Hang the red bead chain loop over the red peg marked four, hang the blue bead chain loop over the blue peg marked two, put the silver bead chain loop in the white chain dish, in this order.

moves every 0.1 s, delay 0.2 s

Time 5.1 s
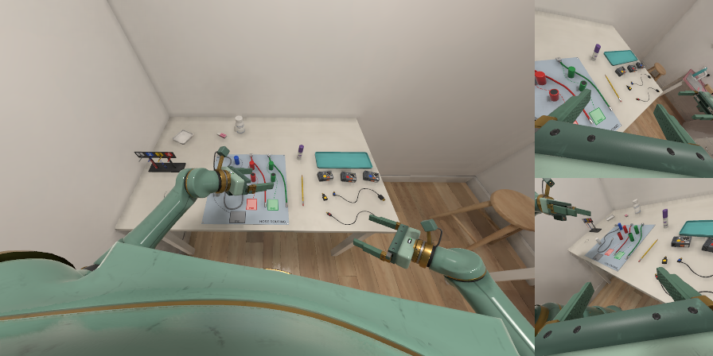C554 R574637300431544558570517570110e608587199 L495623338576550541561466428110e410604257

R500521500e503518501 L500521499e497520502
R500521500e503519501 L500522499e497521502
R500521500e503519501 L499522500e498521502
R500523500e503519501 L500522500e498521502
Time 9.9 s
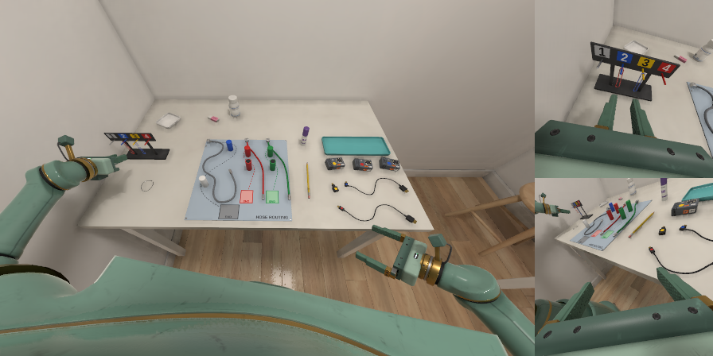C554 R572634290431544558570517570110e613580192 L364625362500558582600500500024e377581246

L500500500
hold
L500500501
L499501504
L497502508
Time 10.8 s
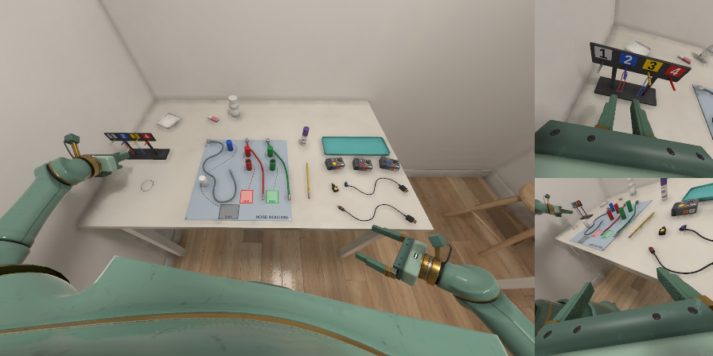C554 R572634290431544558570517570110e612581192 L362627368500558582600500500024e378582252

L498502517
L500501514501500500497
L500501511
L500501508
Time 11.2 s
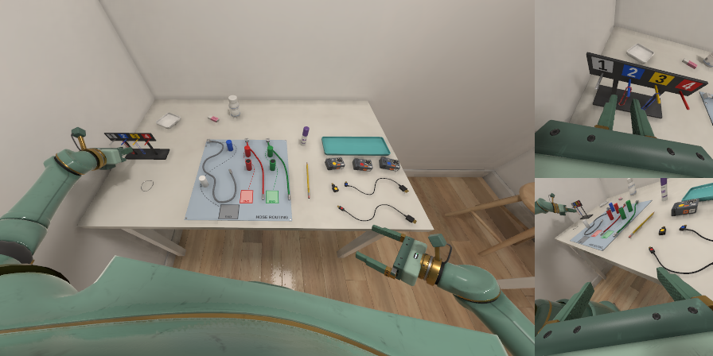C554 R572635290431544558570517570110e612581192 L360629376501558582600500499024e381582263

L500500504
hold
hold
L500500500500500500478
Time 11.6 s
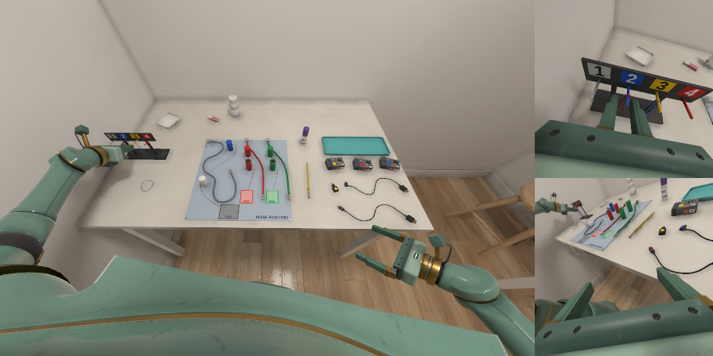C554 R572635290431544558570517570110e612581192 L360629379501557582600500499021e382582267

hold
hold
hold
L500498497
L500497494
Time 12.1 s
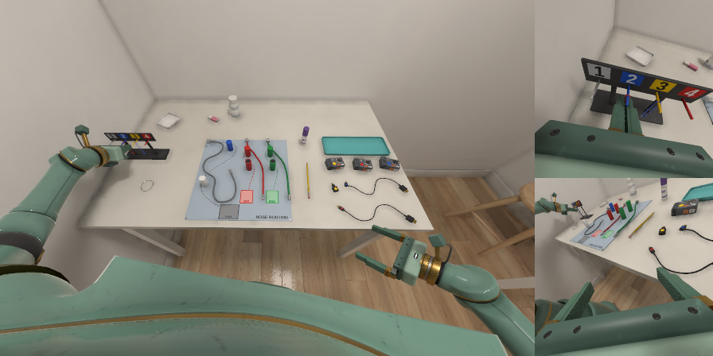C554 R572635290431544558570517570110e612581192 L360629379501557582600500499001e382582267

L500496490
L501496487
L502497483
L503498482
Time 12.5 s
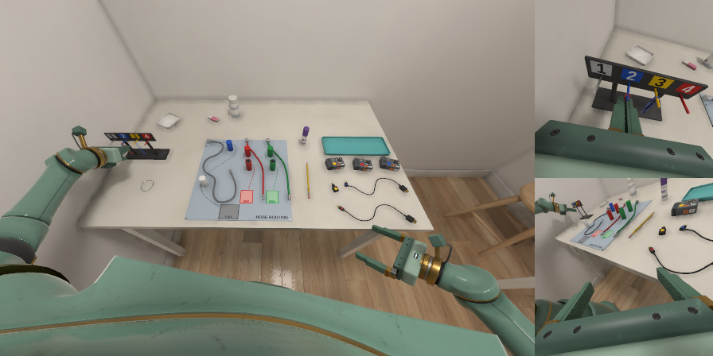C554 R572635290431544558570517570110e612581192 L360628375501557582600500499001e380582262

L509499486
L518499492
L527500496
L533500498
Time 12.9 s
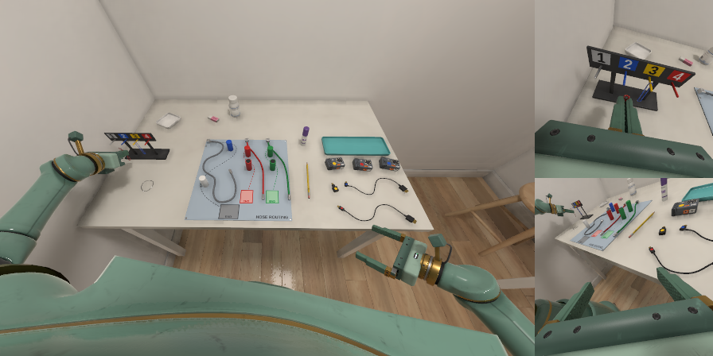C554 R573634290431544558570517570110e613581192 L363628370500557582600500500001e379582256

L535500499
L533500500
L527500502
L519500504
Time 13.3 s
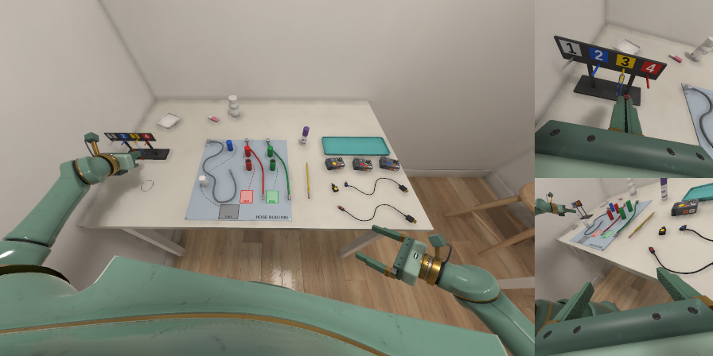C554 R572635290431544558570517570110e612581192 L376628369500557582600500500001e382586253

L510500506
L504501506
L500500504
hold
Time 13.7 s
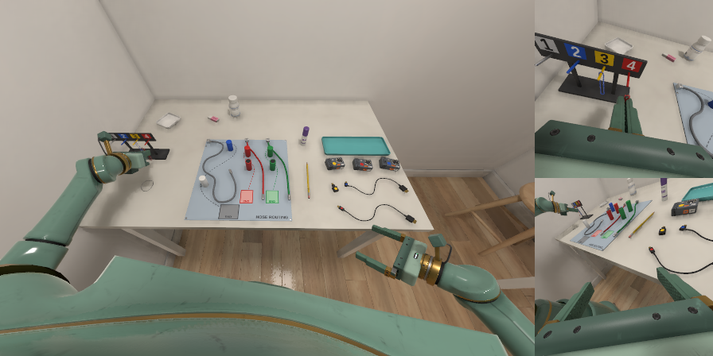C554 R572635290431544558570517570110e612581192 L383628371500557582600500500001e386590253

hold
hold
hold
hold
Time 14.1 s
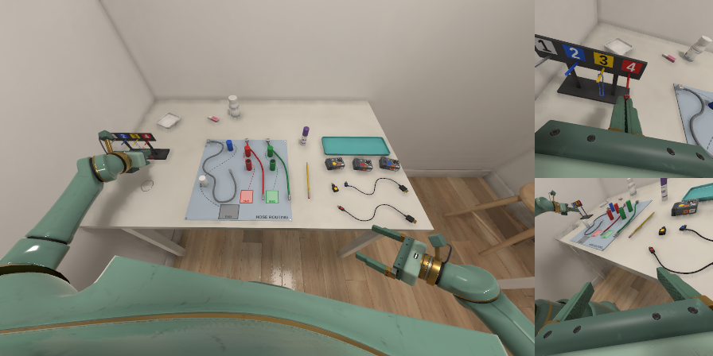C554 R572635290431544558570517570110e612581192 L383628372500557582600500500001e386590254

hold
hold
hold
hold
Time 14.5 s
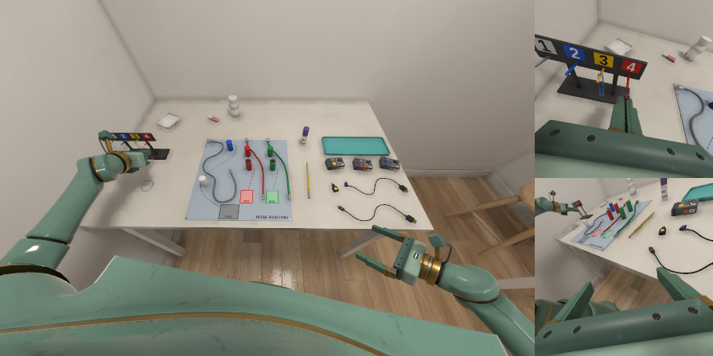C554 R572635290431544558570517570110e612581192 L383628372500557582600500500001e386590254

hold
hold
hold
L500499502
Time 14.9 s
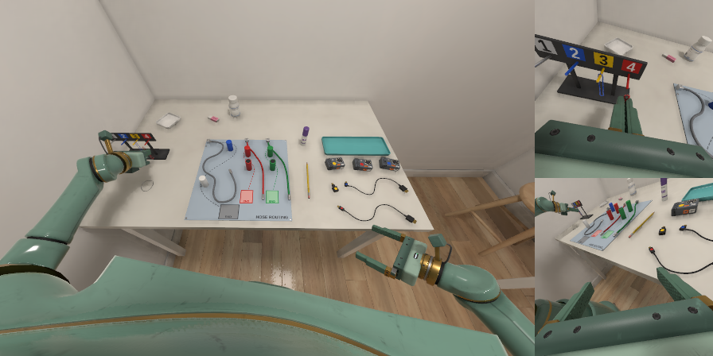C554 R572635290431544558570517570110e612581192 L383628372500557582600500500001e386590254

L499499504
L499500506
L500500506
L500500505
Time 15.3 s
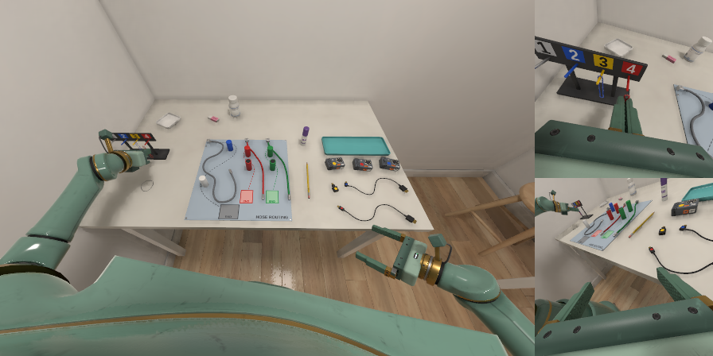C554 R572635290431544558570517570110e612581192 L383628373500557582600500499001e386590255

L500499505
L500500506
L500501508
L500502509
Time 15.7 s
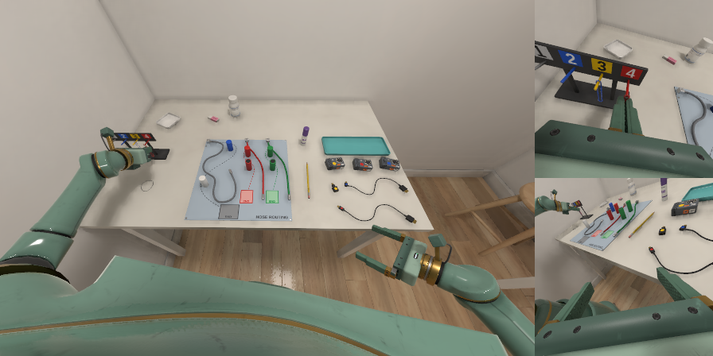C554 R572635290431544558570517570110e612581192 L383628376500557582600500500001e387590258

L500502508
hold
L500500501
hold
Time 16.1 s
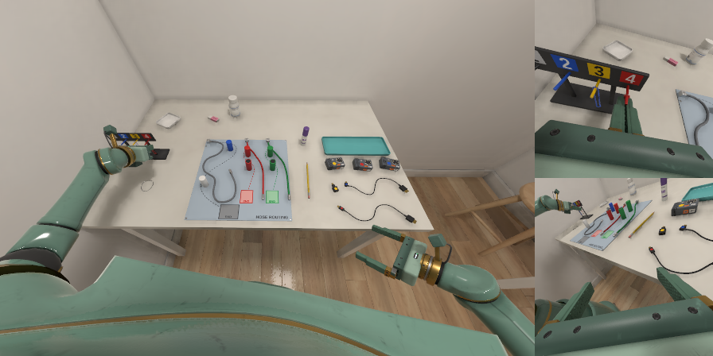C554 R572635290431544558570517570110e612581192 L383629379501557582600500499001e388590261

hold
hold
hold
hold
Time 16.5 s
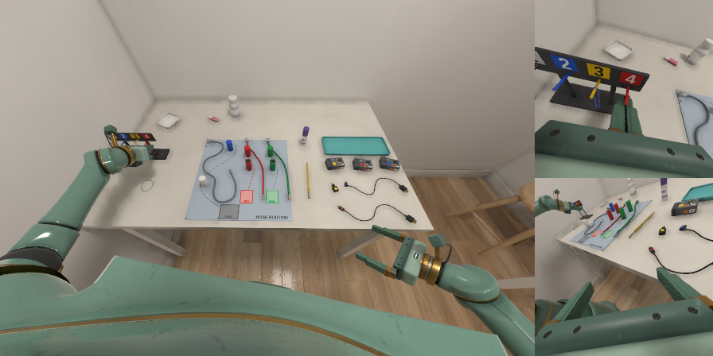C554 R572635290431544558570517570110e612581192 L383629379500557582600500499001e388590262

hold
hold
hold
hold
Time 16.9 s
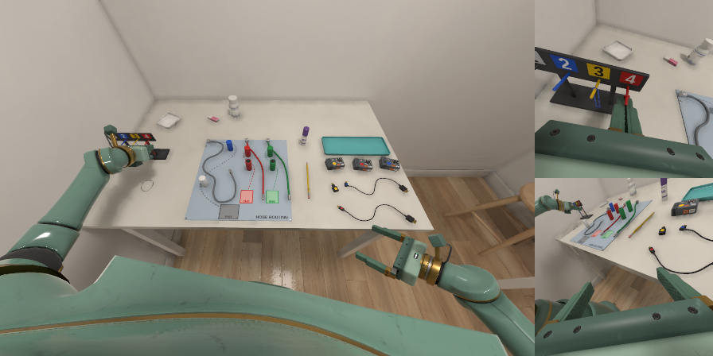C554 R572635290431544558570517570110e612581192 L383629379500557582600500499001e388590262

hold
hold
hold
L500500500499500500523
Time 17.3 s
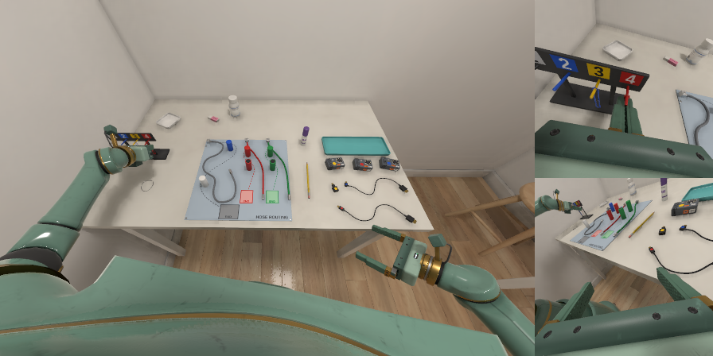C554 R572635290431544558570517570110e612581192 L383629379500557582600500499001e388590262

hold
L499500500
L499500499
L500499495
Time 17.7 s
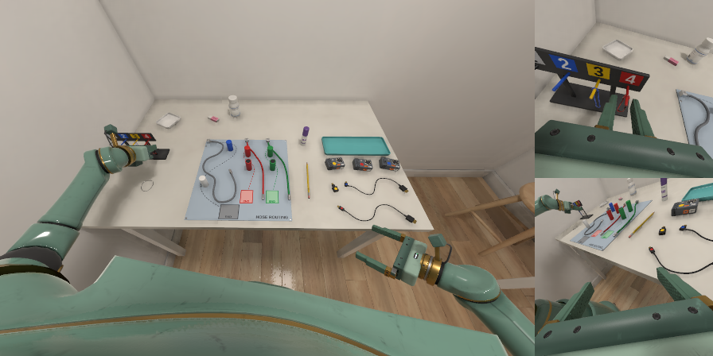C554 R572635290431544558570517570110e612581192 L383629379501558582600500499024e388590262

L500499490
L500498484
L499498480
L494498482
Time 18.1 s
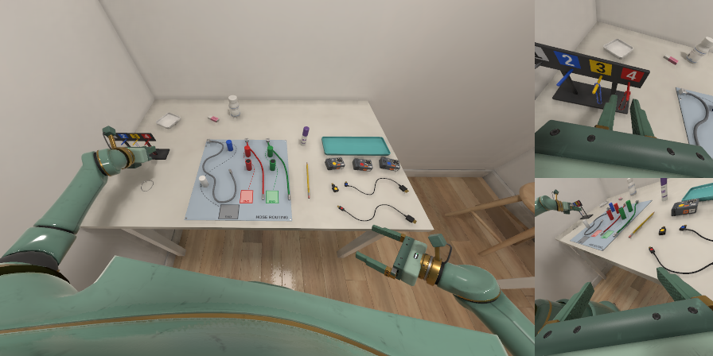C554 R572635290431544558570517570110e612581192 L383629376500558582600500500024e387590260

L487498488
L480498494
L476498498
L479500500
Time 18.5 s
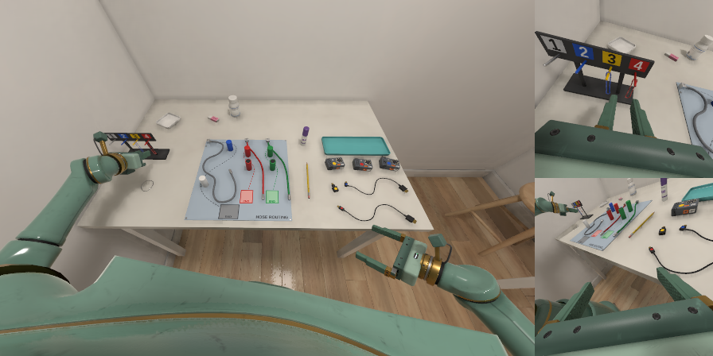C554 R572635290431544558570517570110e612581192 L379628370500558582600500500024e384588253

L486499500
L493499500
hold
hold
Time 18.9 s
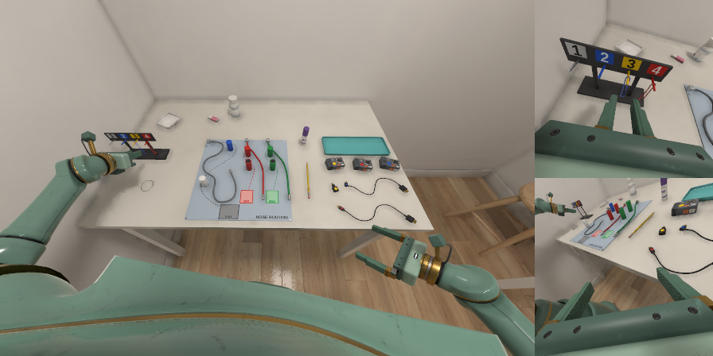C554 R572635290431544558570517570110e613581192 L372628369501558582600500499024e381584254

hold
L500501506
L499502512
L498503517
L499503517500500501497
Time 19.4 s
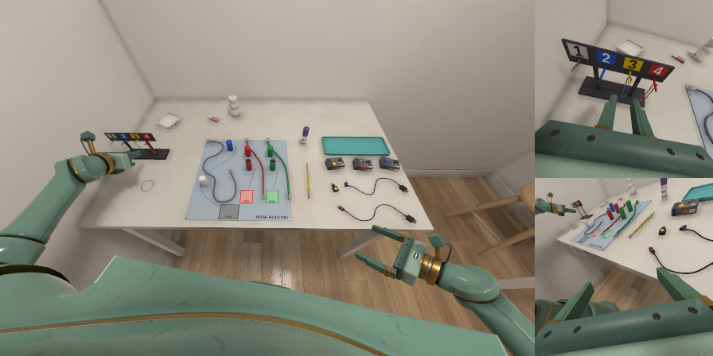C554 R572634290431544558570517570110e612581192 L371628370501558582600500499024e381584255

L500501515
L500500511
L500500506
L500500502
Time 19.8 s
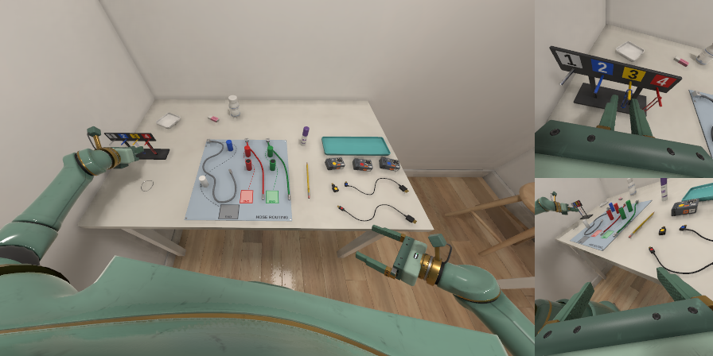C554 R572635290431544558570517570110e612581192 L371629377500558582600501499021e382584262

hold
L499499500500500500479
L500499500
hold
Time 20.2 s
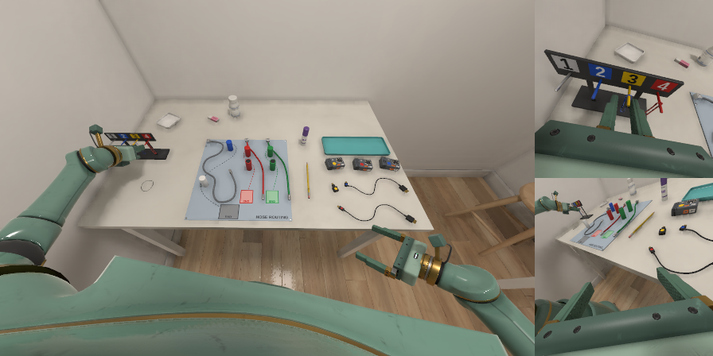C554 R572635290431544558570517570110e612581192 L371629379500558582600501499021e383584264

hold
hold
hold
hold
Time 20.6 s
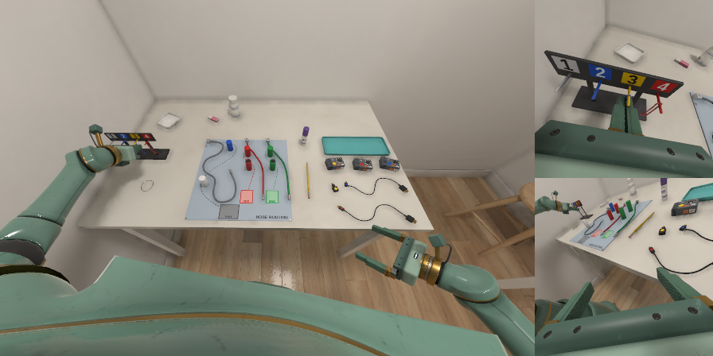C554 R572635290431544558570517570110e612581192 L371629379500558582600501499001e383584264

L500498497
L501496493
L501496488
L502497485
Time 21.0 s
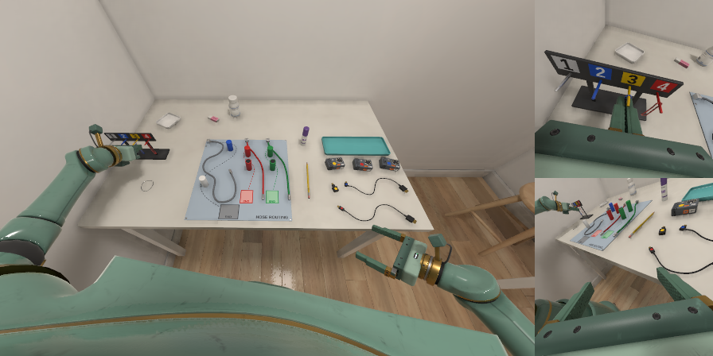C554 R572635290431544558570517570110e612581192 L371629379500558582600501499001e383584263

L500498482
L496498481
L486499487
L477499494
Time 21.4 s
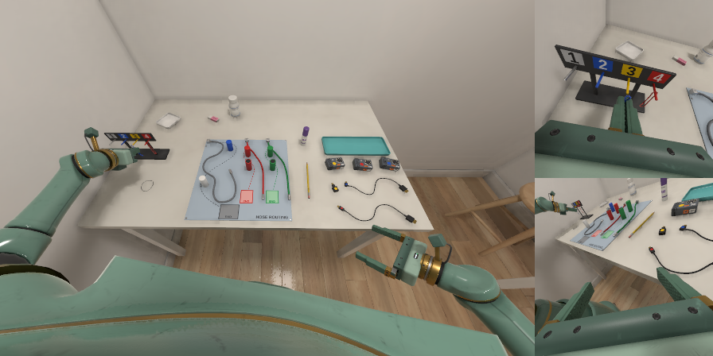C554 R572635290431544558570517570110e612581192 L371628373500558582600501499001e381584257

L474499500
L478500502
L487500505
L495500507
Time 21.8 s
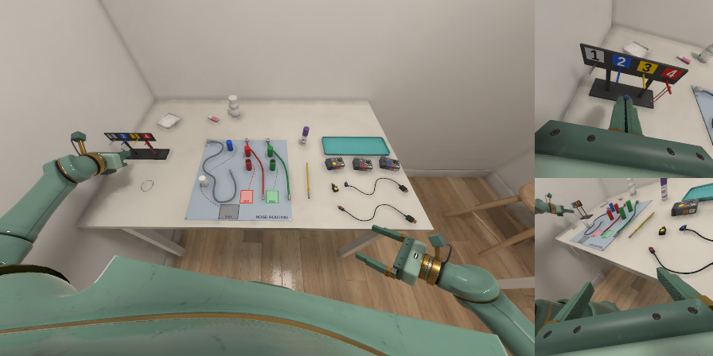C554 R573634290431544558570517570110e613581192 L364628369500558582600500499001e378580255

L499499506
hold
hold
hold
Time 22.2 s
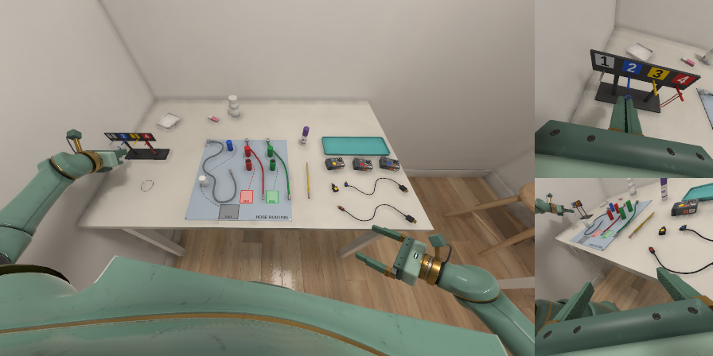C554 R572635290431544558570517570110e612581192 L360628372500558582600500499001e377579258

hold
hold
hold
hold
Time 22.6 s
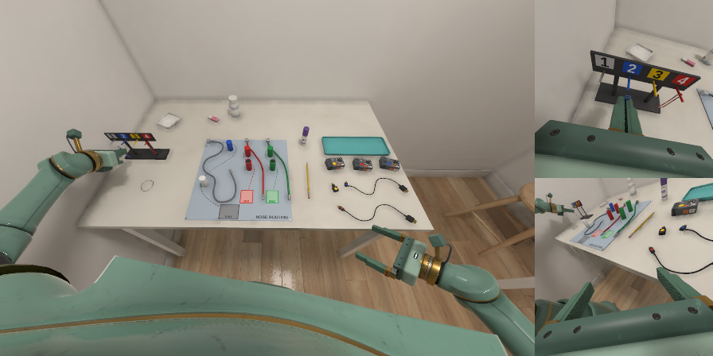C554 R572635290431544558570517570110e612581192 L360628372500558582600500499001e377579258

hold
hold
hold
L500501502
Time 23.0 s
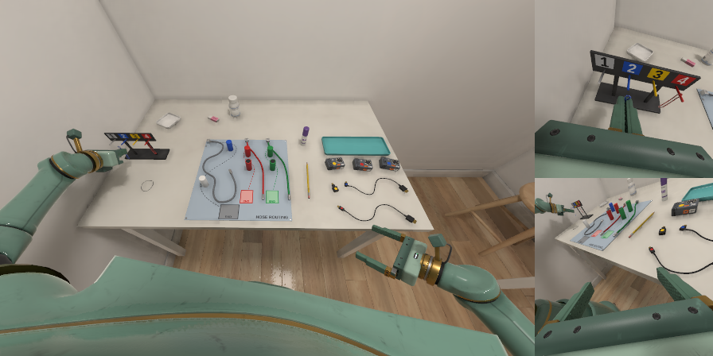C554 R572635290431544558570517570110e612581192 L360628372500558582600500499001e377579258

L500501504
L500501505
L500500505
L500500505
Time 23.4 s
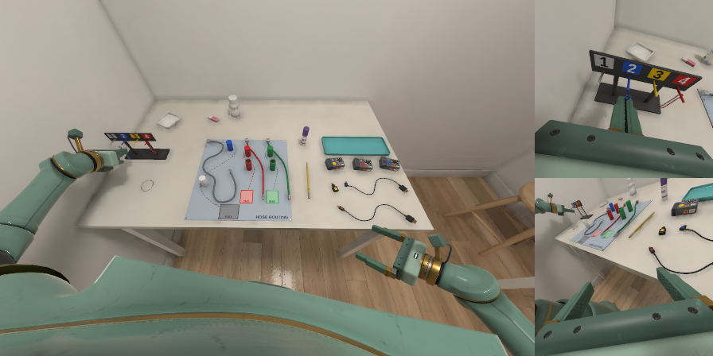C554 R572635290431544558570517570110e612581192 L360628373500558582600501499001e378580259

L500500506
L500501507
L500501508
L500501508
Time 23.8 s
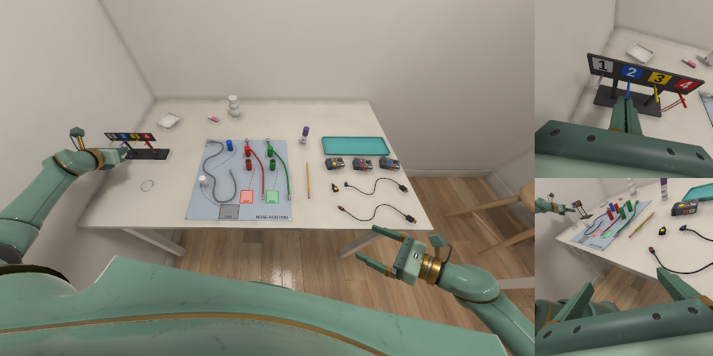C554 R572635290431544558570517570110e612581192 L360628375500558582600500499001e379580263

L500501507
L500502504
hold
hold
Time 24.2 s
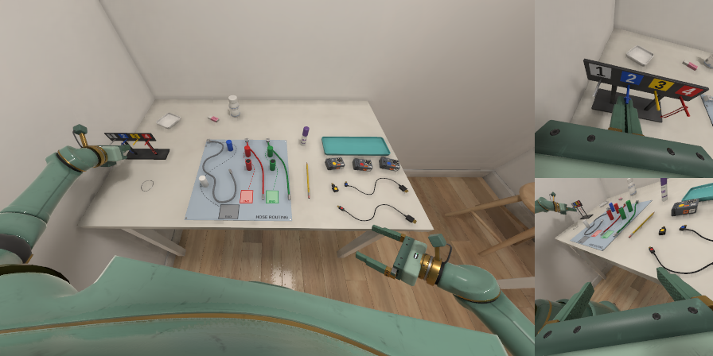C554 R572635290431544558570517570110e612581192 L360629378500558582600501499001e380580266

hold
L500499500
hold
hold
